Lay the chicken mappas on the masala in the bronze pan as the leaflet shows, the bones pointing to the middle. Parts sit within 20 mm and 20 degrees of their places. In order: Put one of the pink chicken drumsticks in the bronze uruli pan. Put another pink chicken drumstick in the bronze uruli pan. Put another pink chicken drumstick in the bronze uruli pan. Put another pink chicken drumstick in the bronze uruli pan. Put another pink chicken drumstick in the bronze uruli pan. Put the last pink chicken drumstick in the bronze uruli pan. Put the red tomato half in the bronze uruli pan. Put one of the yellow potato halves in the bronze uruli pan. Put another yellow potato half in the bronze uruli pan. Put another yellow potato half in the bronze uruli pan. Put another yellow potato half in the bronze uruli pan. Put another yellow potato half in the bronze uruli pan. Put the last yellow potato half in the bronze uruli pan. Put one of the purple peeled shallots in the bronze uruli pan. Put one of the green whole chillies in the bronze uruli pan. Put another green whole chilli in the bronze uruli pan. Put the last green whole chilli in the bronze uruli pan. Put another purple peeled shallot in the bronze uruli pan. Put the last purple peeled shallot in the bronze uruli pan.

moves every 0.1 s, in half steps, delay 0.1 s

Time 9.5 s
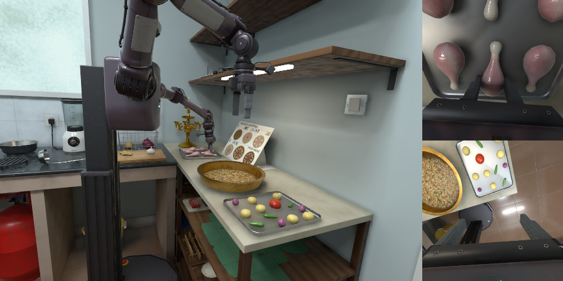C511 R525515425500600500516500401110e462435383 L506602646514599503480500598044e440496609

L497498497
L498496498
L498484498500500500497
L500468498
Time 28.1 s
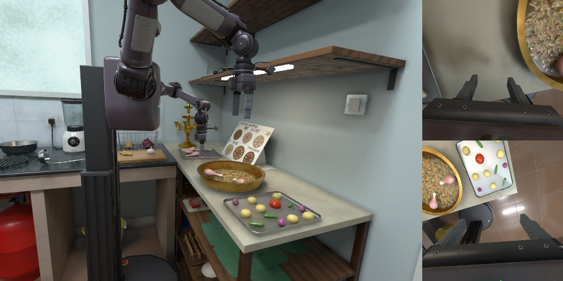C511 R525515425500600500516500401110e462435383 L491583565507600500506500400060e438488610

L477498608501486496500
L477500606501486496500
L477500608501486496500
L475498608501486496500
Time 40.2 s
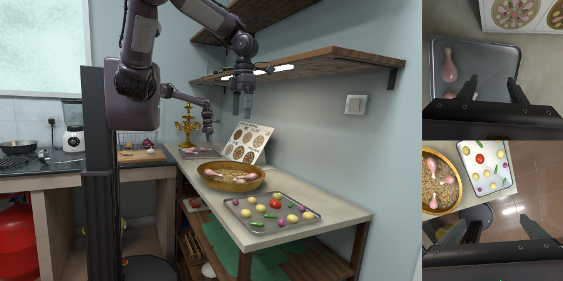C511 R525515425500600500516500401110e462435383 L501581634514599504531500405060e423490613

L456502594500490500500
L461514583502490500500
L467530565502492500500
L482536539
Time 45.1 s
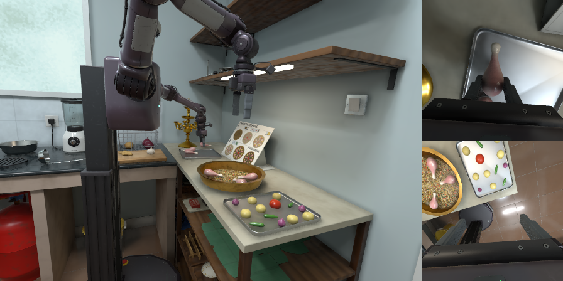C511 R526515425500600500516500401110e462435383 L490592660513599506541500409041e428493612

hold
hold
L500478492
L502458483500502500500
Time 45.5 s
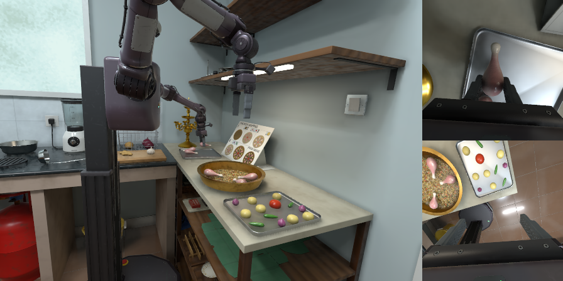C511 R525515425500600500516500401110e462435383 L490592660513599506541500409041e427493612

L506448464500510500500
L512452442500520500500
L515466423500530500500
L519482412500536500500
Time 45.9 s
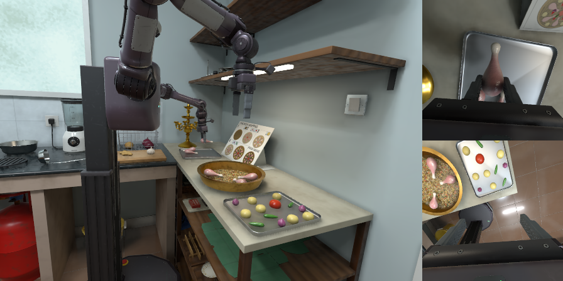C511 R525515425500600500516500401110e462435383 L493582651514599505531500405041e421491613

L522492405500536500500
L522496399498536500500
L522498397498538500500
Re505500503 L524498396500538498500e514492499
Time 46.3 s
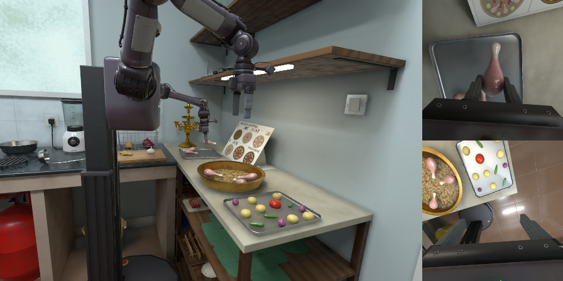C511 R526515425500600500516500401110e462435383 L498581630514599501503500400041e418491613

L522498399500538498500
L522496399500538500500
L522498397498536500500
L522498399498536500500
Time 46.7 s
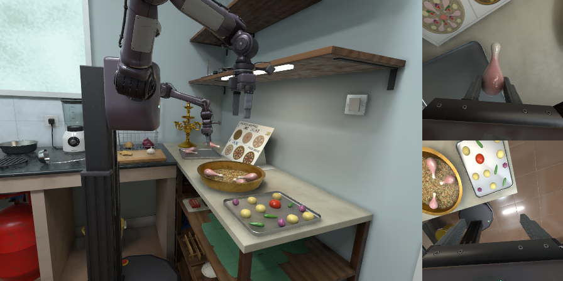C511 R525515425500600500516500401110e462435383 L503580608514599497474501403041e422489613

L522498399500538500500
L522498399500538500500e554490492
L520498399500536500500e557486489
L520496399500536500500e564488484
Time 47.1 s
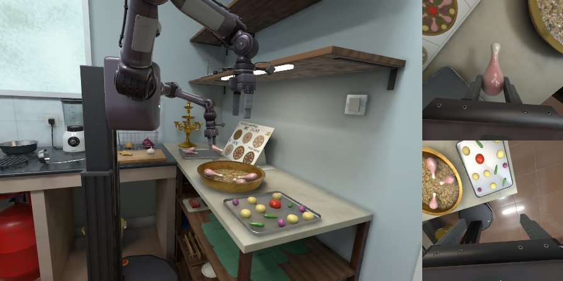C511 R526515425500600500516500401110e462435383 L509581586512599493448500415041e431488612

L520498399500538500500e565490481
L522498399498538500500e574488473
L522498399498538500500
L520498399500538498500
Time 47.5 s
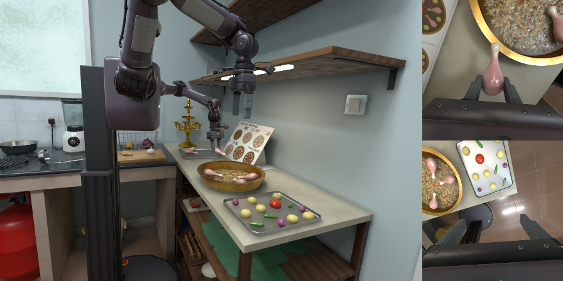C511 R526515425500600500516500401110e462435383 L514581564510599489426500433041e446485607

L517504404500536498500
L519510410500536500500
L516534425500530500500
L513556442500522498500
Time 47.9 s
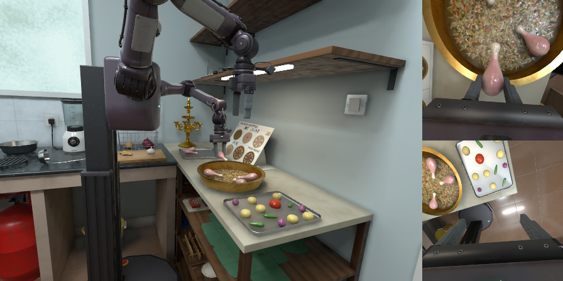C511 R525515425500600500516500401110e462435383 L519583543506599487410500456041e461485599

L507564466
L501560485498502500500
L497544497
L496524501500500498513
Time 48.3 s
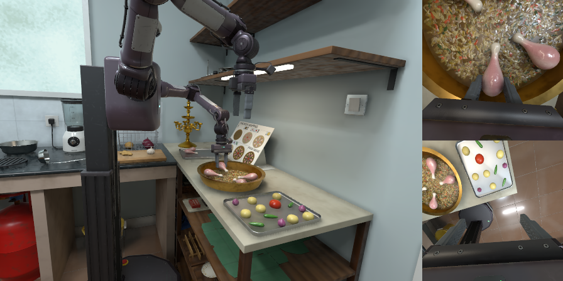C511 R526515425500600500516500401110e462435383 L520597536505599486407499462041e470491592

L498508502
L498502500
hold
hold
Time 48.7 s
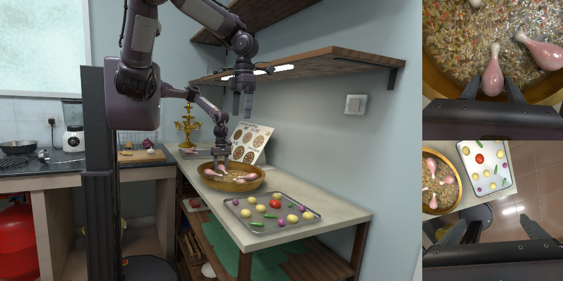C511 R525515425500600500516500401110e462435383 L520599536506599486407500462054e470493592

hold
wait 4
L497498503
hold
hold
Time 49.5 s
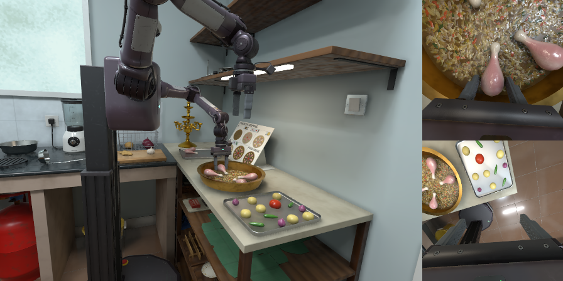C511 R526515425500600500516500401110e462435383 L520599537506599486407500462054e470493592

hold
L498480500
Re505500503 L498456500e498474502
L497432505
L491422514500496502500
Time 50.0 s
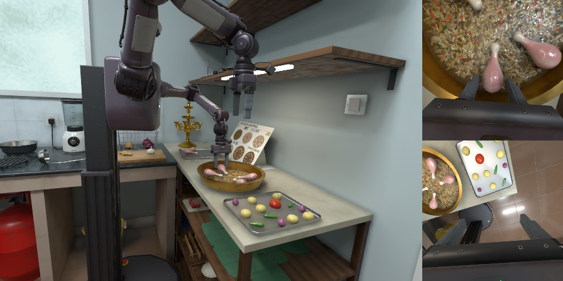C511 R526515425500600500516500401110e462435383 L520594537506599486407501462054e469490593

L478446548502484502500
L465478582502474502506
L457498600502468502500
L456500604503468503500
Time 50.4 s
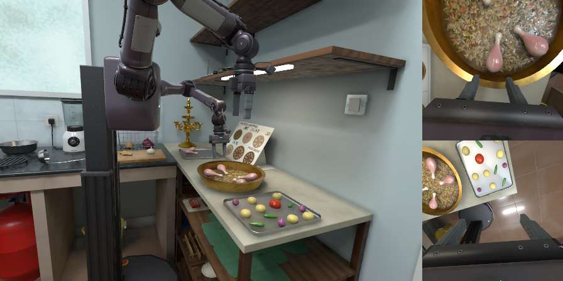C511 R526515424500600500516500401110e462435383 L516583547507599488412500452054e459485600

L457500602503468503500
L458500598503468503500
L458500598505466503500e428502526
L457498600505466503500e431502520
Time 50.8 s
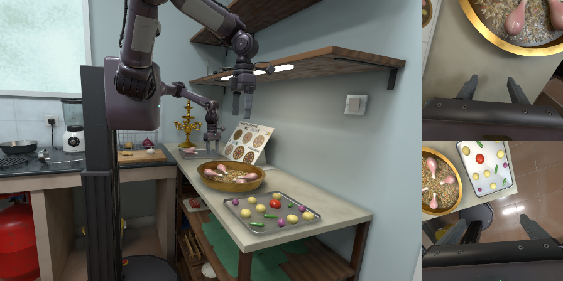C511 R525515425500600500516500401110e462435383 L507583569507599491426499432060e442487609

L457498600502468502500e435506513
L457500600502468502500
L457498600503468503500
L456498598503468503500
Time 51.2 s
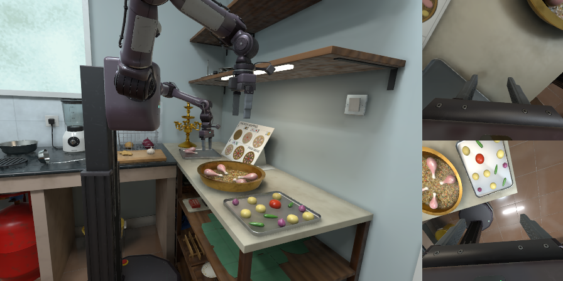C511 R525515425500600500516500401110e462435383 L498583591507600495446500416060e425488612

L458498598503468503500
L456500598503468503500
L456498598503468503500
L456498598501468504500
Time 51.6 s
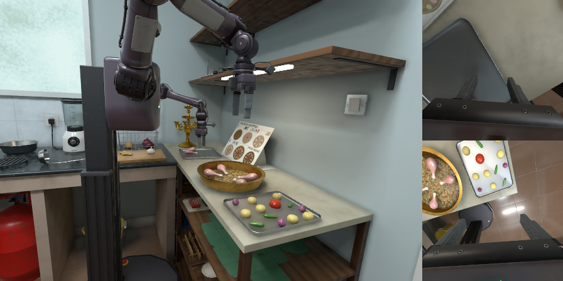C511 R525515425500600500516500401110e462435383 L489583611506600498465500406060e414491613

L458498598501468504500
L458498596503468503500
L456498596501468504500
L458498594501468504500
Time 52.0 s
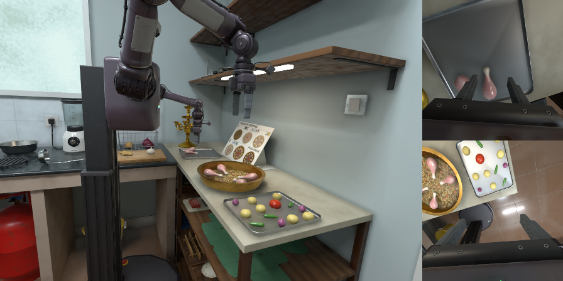C511 R525515425500600500516500401110e462435383 L479583635503600499492500400060e410492612

L464506584501472504500
L470514566503478503500
L482524537502488502500
L494530512
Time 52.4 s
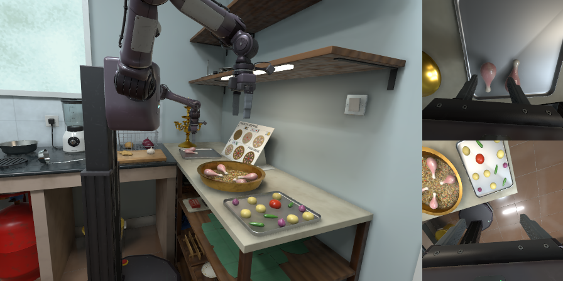C511 R525515425500600500516500401110e462435383 L471585654500600500514500401060e414492613

L498520498
hold
hold
hold
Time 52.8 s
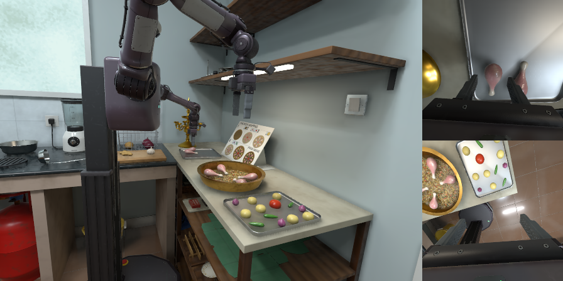C511 R526515425500600500516500401110e462435383 L470590656500600500515500401060e416492613

hold
hold
hold
L499496496500498500500
hold
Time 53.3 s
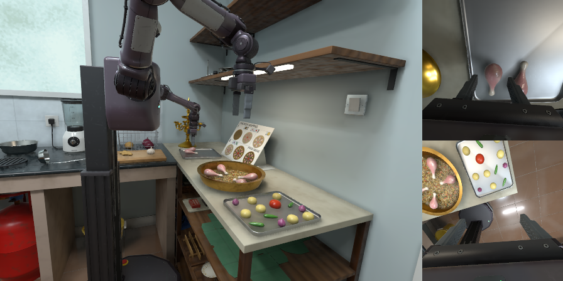C511 R525515425500600500516500401110e462435383 L470590656500600500515500401060e416492613

L499498496500500500500
hold
hold
L497518497
L497538497
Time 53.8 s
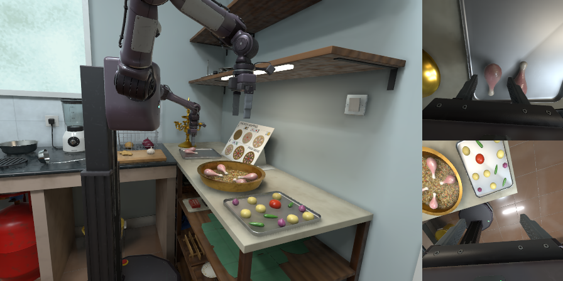C511 R525515425500600500516500401110e462435383 L470590655500600500516500401060e416492613

L497544497
L500540498500500500497
L500532498500500500496
L500520498
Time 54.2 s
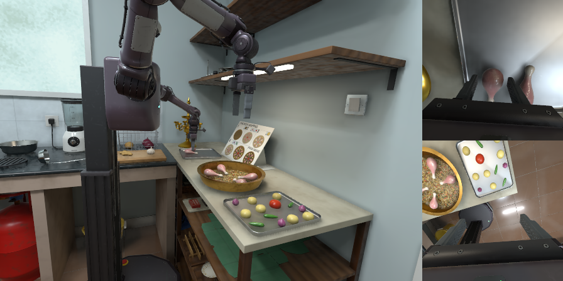C511 R526515425500600500516500401110e462435383 L470600655500600499516500401060e420494613

L498508498
L497500497502500500497
hold
L500498498500500500497
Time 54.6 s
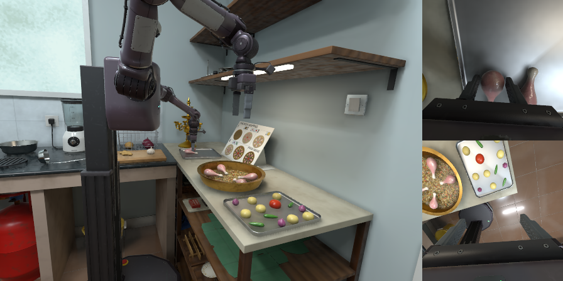C511 R525515425500600500516500401110e462435383 L470602655500600500516500401053e421494613

L500498498
L500498498500500500497
hold
L498496498500500498497
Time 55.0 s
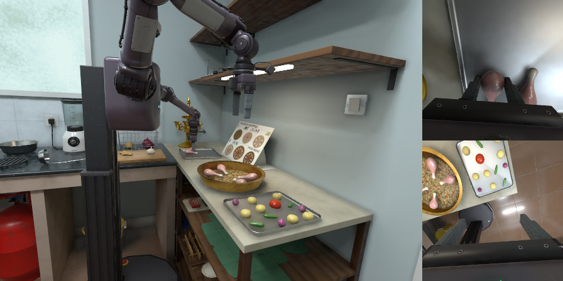C511 R526515425500600500516500401110e462435383 L470602655500600500516500401047e422494613

hold
L499498496500500500497
L499498496
L500496498
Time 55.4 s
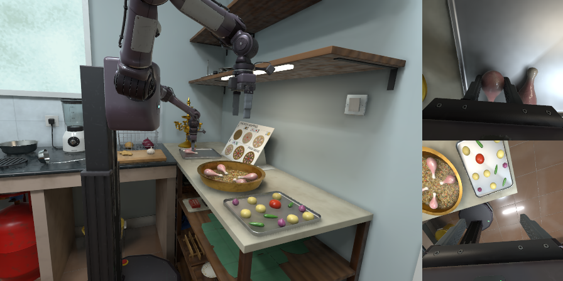C511 R525515425500600500516500401110e462435383 L470602655500600500516500401042e421494613

L498484498
L498468498500500500497
L497454497500500500496
L497448497502500500508
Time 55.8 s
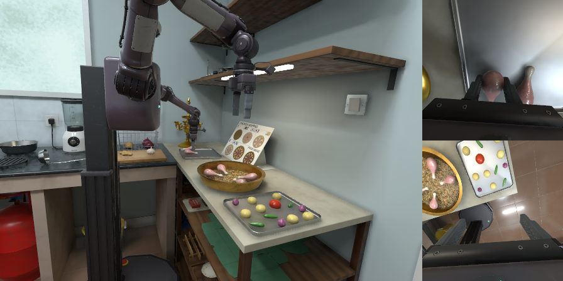C511 R526515425500600500516500401110e462435383 L470598655500600500516500401041e420494613

L497464497
L498486498
hold
L500498498
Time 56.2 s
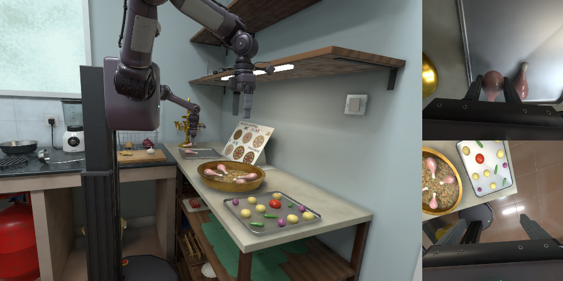C511 R525515425500600500516500401110e462435383 L470592655500600500516500401040e416493613

hold
hold
hold
hold
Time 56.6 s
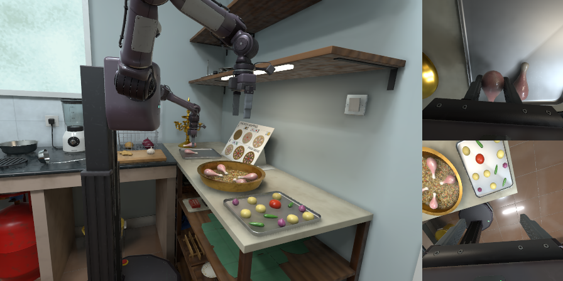C511 R525515425500600500516500401110e462435383 L470592655500600500516500401041e417493613

L503478493
L507458484
L519448465500494500500
L530450444500490500500
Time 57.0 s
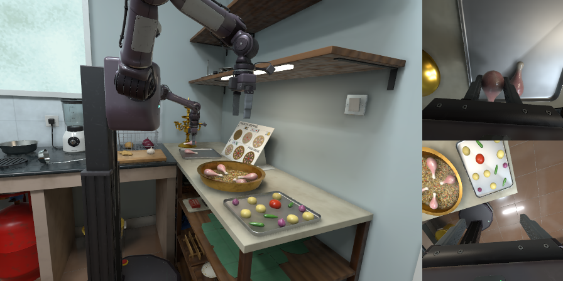C511 R526515425500600500516500401110e462435383 L471587653500600500516500401041e415492613

L543466427500488500500
L551484415498484500500
L555494410498484500500
L555496410500484500500e535492500
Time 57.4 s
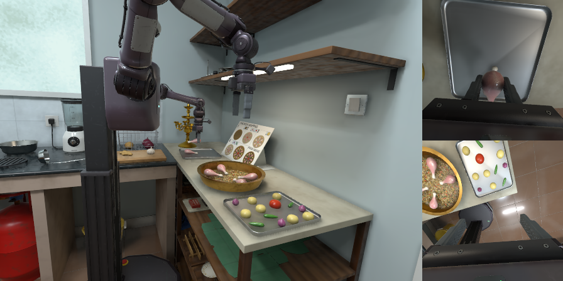C511 R525515425500600500516500401110e462435383 L480581639500600500525500403041e415491613

L555496408500484500500e543488499
L553498408500484500500e549488497
L553498408500484500500e556492494
L555496410500484500500e562492492
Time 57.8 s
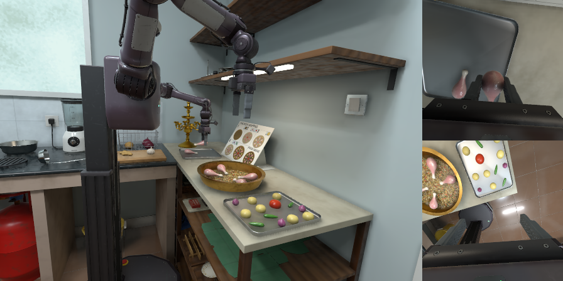C511 R525515425500600500516500401110e462435383 L494581617500600500538501408041e423490613

L555496410500484498500e565490487
L553498408500486500500e567494487
L555498408500486500500e572498482
L553498408498484500500e576498475
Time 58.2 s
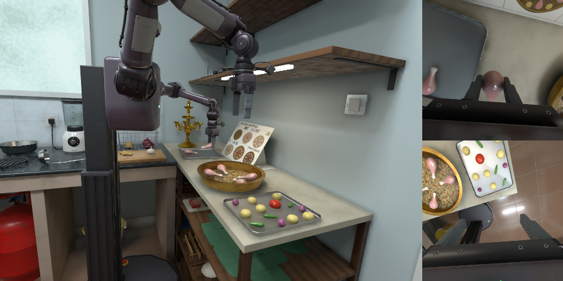C511 R526515425500600500516500401110e462435383 L506581600500600501547501412041e436488610

L554498410498484498500e575500469
L555498410500484500500e581492461
L555498410500484500500e582486455
L555496410500484498500e577490450
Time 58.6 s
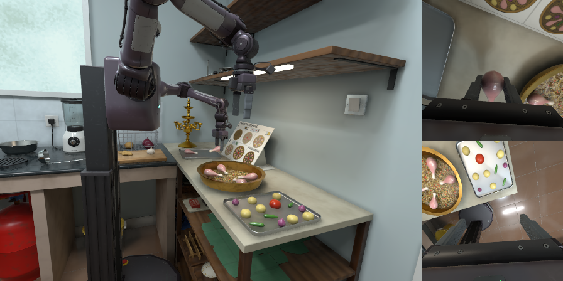C511 R526515425500600500516500401110e462435383 L520581578499600500559500419041e453487604

L554498412500484498500
L552496410500484500500e572498439
L552498410500484500500e572492428
L554498412502486500500e569498423
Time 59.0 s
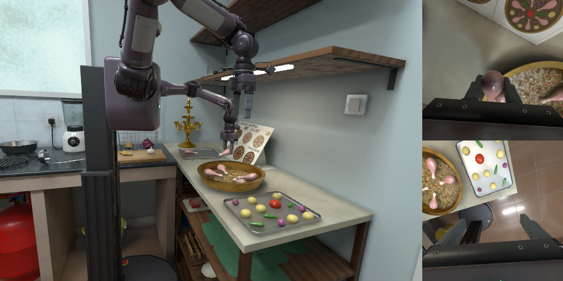C511 R526515425500600500516500401110e462435383 L532581558500600500568500427041e469486593

L554500412500484500500e564510418
L552510414500484498500
L543538427500488498500
L534560443500490498500
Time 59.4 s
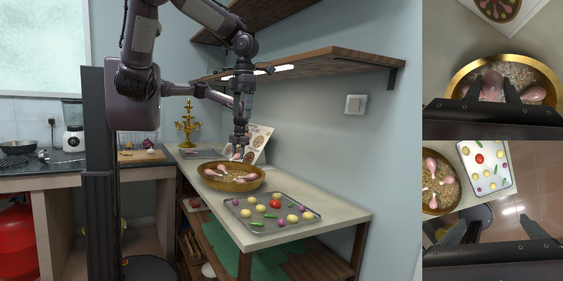C511 R526515424500600500516500401110e461435383 L545583539500600500576500435041e483487576

L518568469
L506560490
L498542500
L497524503500500500513
